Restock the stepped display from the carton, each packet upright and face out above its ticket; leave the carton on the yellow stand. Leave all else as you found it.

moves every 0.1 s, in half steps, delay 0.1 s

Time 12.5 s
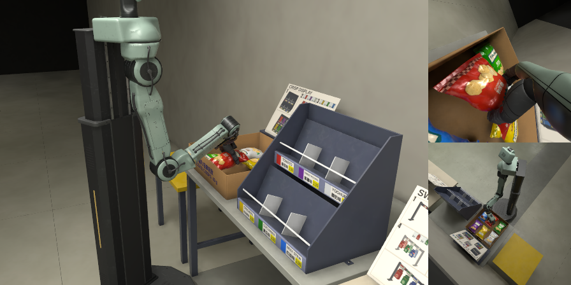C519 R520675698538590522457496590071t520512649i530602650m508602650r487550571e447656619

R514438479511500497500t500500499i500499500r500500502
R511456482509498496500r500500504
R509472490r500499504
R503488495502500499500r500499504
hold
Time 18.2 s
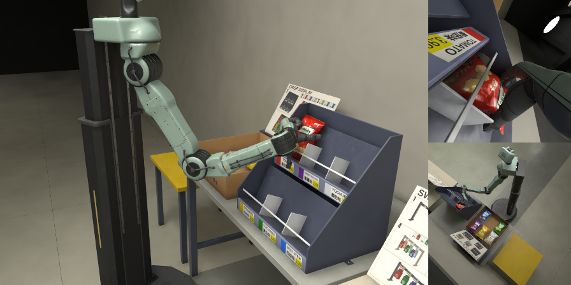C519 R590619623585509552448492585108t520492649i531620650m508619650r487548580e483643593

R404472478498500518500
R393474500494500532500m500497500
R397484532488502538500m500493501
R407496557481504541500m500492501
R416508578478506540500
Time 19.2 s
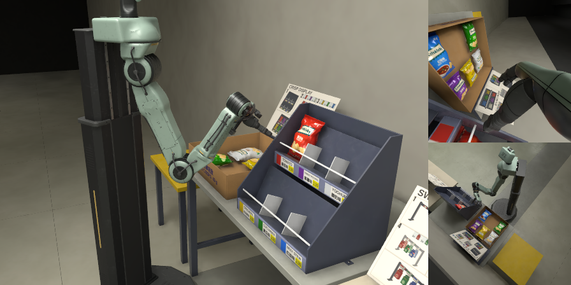C519 R546622644570564533463493593109t520492648i531620650m508620650r487548580e468651606

R513578588483500518500
R526582579484498515500
R533586572486498513500
R539590568486498513500
R544594561487498511500
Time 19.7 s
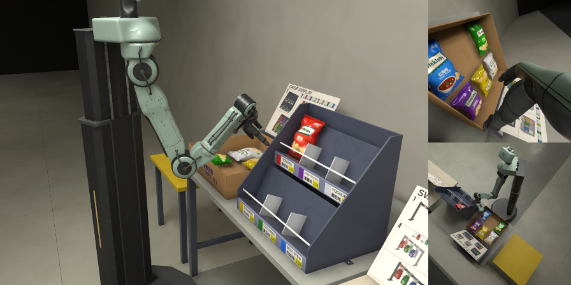C519 R549643667558579520464503593109t520492648i531620650m508620650r487548580e468651617

R548594553489498510500
R545588542494498509500
R542580531496498509500
R532562519499498506500
R522542510499498504500
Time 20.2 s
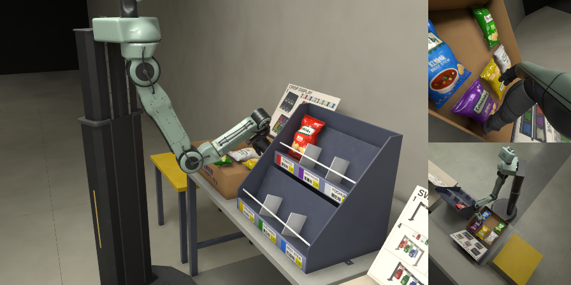C519 R561668680549586513462508592109t520492648i531620650m508620650r487548580e474648623

R512522503
hold
R500500498
hold
R500502500
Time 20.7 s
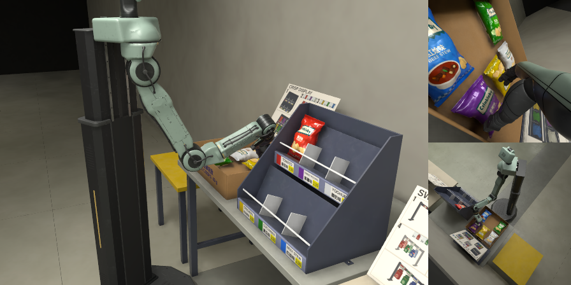C519 R564674681547587512461508592109t520492648i531620650m508620650r487548580e476647624

R506514501
R514532501501500502500
R520546503
R524552504501500502500
R519552505
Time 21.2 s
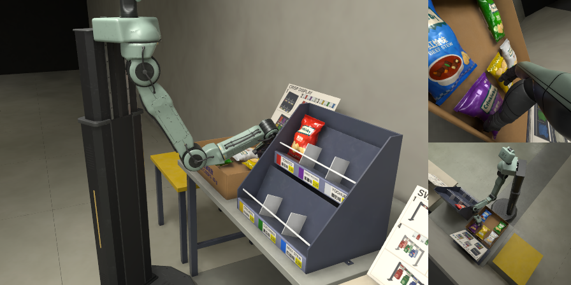C519 R567681681546588513461507592109t520492648i531620650m508620650r487548580e477646624

R514546503
R510538502
R508530502
R504518501
hold
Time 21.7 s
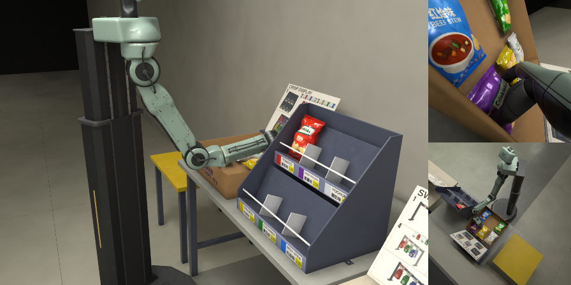C519 R571693682545588513461506592109t520492648i531620650m508620650r487548580e479645625

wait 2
R500500500
Rt500504500i500498500m500497500
Rt500508500i500494500m500493500
Rt500510500i500491500m500490500
Ri500490500m500489500
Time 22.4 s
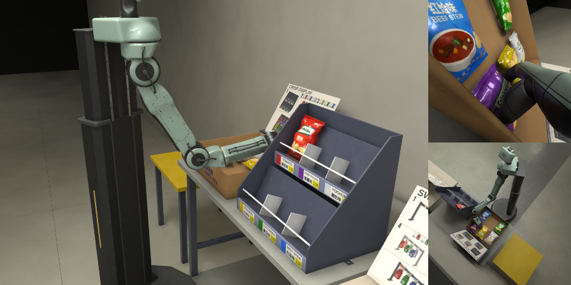C519 R571694682546588513461506592103t520496649i531618650m508617650r487548580e479645625

Rt499505500i500496500m500495500
Rt500504500i500496500m500496500
Ri500501500m500499500
Rt500507501i500498500m500497500r500500499
Rt500511500i500496500m500495499r500500496
